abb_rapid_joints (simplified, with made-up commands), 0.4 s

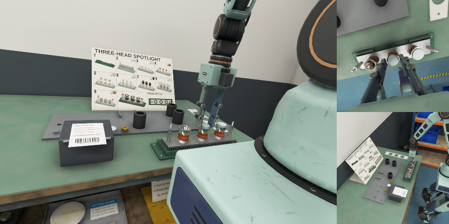R joints 10 18 -8 132 5 30 -22, 361 -104 101, 0 0 -100, 1 -100 0, 41. Torso joints 363. Base. Camera -36 254 291, 83 -45 -33, -42 -90 15
MoveAbsJ [10.2,18.5,-7.9,132.1,5.0,29.9,-22.4], v10, fine, tool0;
g_MoveTo 40.9;
Set_torso [363.0];
Set_base [0.0,0.0,0.0];

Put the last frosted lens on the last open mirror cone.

MoveAbsJ [9.3,16.3,-8.3,131.6,4.3,32.5,-20.8], v30, fine, tool0;
g_MoveTo 41.5;
Set_base [0.0,-0.1,0.0];
